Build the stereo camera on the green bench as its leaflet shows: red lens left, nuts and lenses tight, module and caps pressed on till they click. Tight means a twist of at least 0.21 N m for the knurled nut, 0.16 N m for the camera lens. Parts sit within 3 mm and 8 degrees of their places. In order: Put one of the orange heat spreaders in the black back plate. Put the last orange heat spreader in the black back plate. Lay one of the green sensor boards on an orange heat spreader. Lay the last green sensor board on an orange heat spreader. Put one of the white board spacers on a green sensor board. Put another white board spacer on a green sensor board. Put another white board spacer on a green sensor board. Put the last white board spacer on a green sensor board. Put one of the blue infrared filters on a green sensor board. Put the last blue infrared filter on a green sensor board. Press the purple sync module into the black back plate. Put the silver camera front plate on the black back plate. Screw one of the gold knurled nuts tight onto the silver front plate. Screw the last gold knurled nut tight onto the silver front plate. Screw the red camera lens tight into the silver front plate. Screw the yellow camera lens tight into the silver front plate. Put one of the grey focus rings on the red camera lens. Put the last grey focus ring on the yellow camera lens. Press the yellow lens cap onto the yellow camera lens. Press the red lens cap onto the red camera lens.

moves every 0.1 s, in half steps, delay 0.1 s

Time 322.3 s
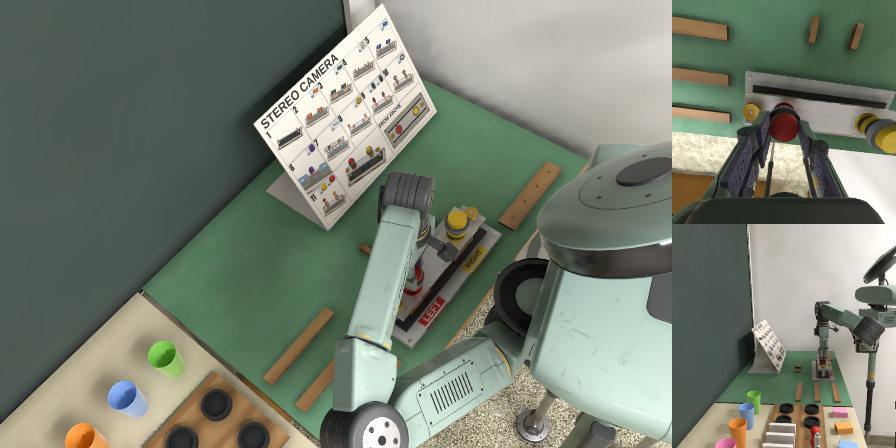C557 R504765388500600500554500584035e483720301

R499498498500498500512
hold
hold
hold
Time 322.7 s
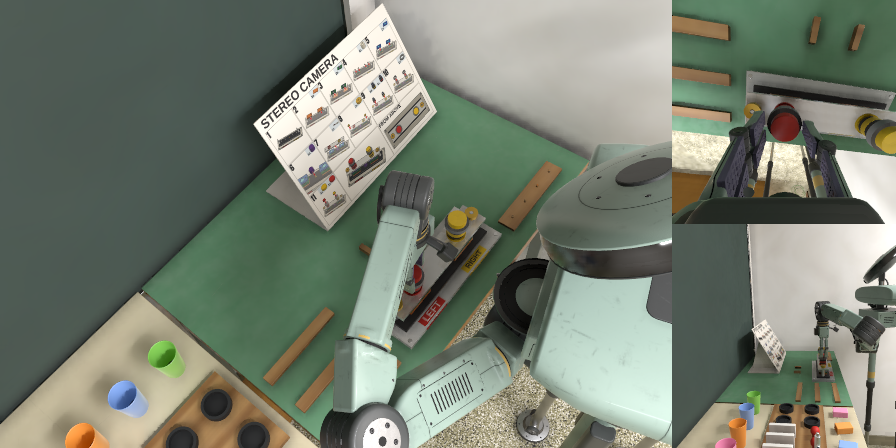C557 R504765388500600500553500585048e483720301

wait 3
R500490500500500500540
R500476500500500500540
R500456500500500500540
R500438503500500500540e509470508
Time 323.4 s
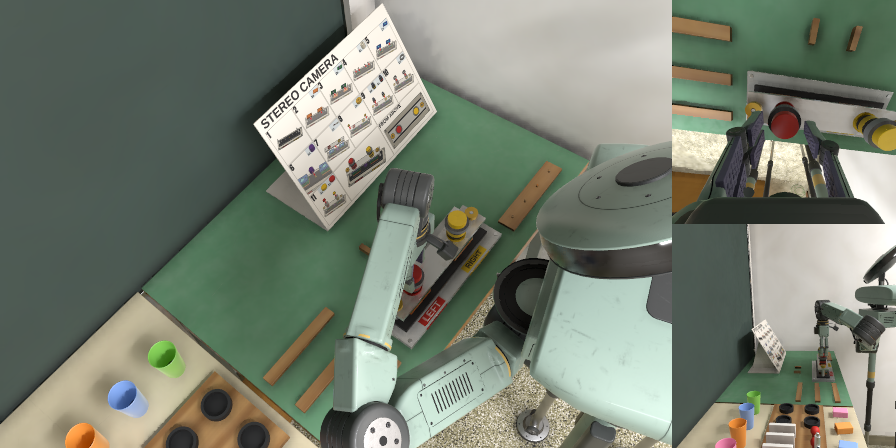C557 R504762388500600500553500585056e483720301

R500424500500500500540e515462511
R500416500498500501540e512462514
R500426500500502500539e507470515
R500442500e508476512
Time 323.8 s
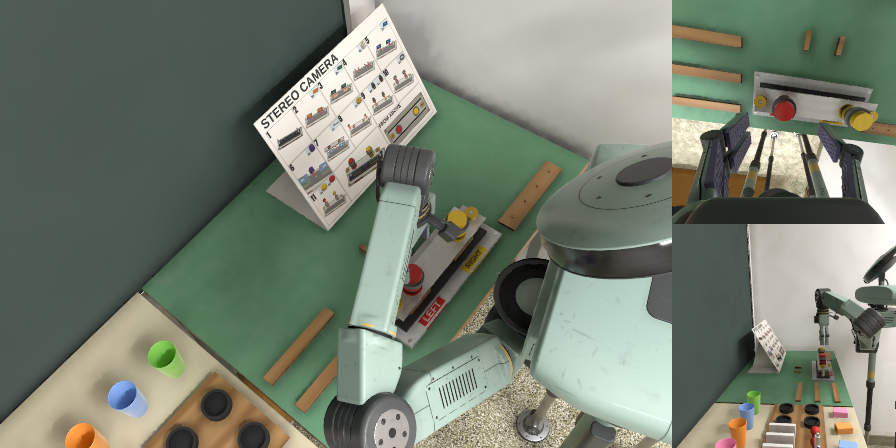C557 R503746388500600500553500585090e485712303

R500460500
R500476500
hold
R500498500
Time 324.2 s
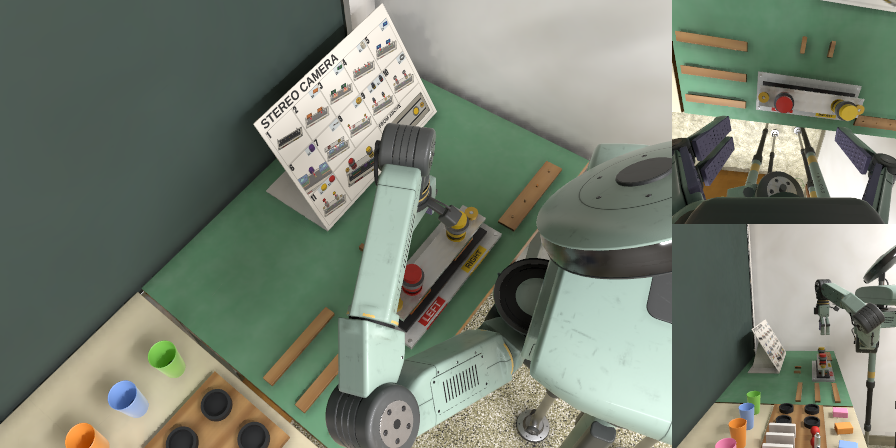C557 R504737388500600501554499584120e487709305

hold
hold
hold
hold
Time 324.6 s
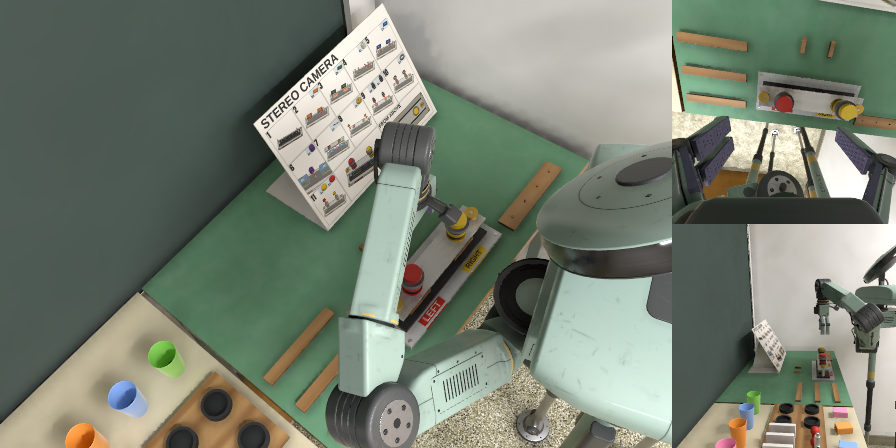C557 R504736388500600501554499584120e487709305

hold
hold
hold
hold
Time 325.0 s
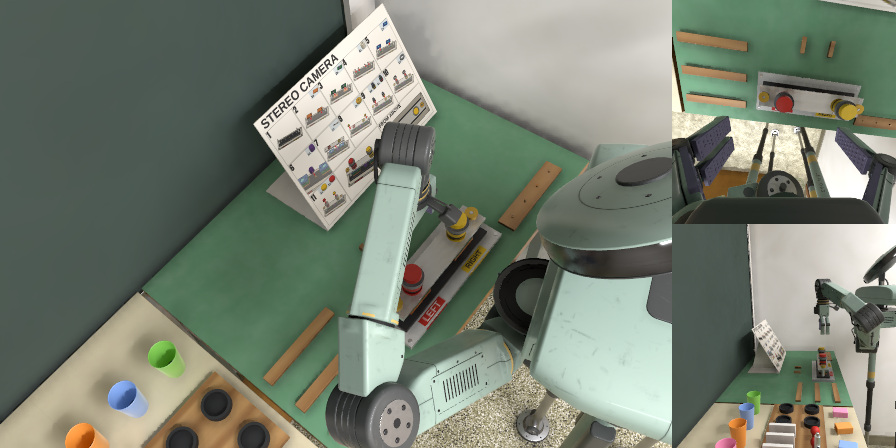C557 R504736388500600501554500584120e487709305

done
